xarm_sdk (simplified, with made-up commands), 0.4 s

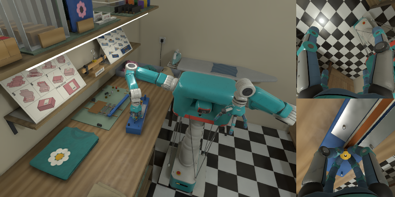R 270 -449 905, -1 1 -100, 2 100 1, 15, tips 0 -14 122, 14 0 122, 0 15 122, -15 0 123. L 399 131 1164, 1 0 -100, 0 -100 0, 126, tips 0 73 123, 73 0 123, 0 -73 123, -73 0 123. Base. Camera 1165 -82 1773, -78 -24 -58, -32 95 4
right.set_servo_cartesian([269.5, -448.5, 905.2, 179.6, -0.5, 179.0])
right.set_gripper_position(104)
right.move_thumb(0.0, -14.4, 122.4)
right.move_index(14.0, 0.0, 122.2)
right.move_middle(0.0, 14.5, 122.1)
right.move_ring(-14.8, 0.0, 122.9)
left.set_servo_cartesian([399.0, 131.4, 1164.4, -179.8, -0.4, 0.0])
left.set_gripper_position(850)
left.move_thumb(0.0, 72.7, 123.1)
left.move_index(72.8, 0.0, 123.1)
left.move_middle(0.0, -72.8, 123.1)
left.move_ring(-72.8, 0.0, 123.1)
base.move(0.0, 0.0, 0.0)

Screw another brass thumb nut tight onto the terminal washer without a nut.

right.set_servo_cartesian([269.5, -449.3, 905.0, 179.6, -0.6, 176.0])
right.set_gripper_position(6)
right.move_thumb(0.0, 0.4, 114.3)
right.move_index(-7.1, 0.0, 109.2)
right.move_middle(0.0, -6.5, 109.2)
right.move_ring(8.9, 0.0, 108.8)
left.set_servo_cartesian([398.7, 131.3, 1164.4, -179.8, -0.4, 0.0])
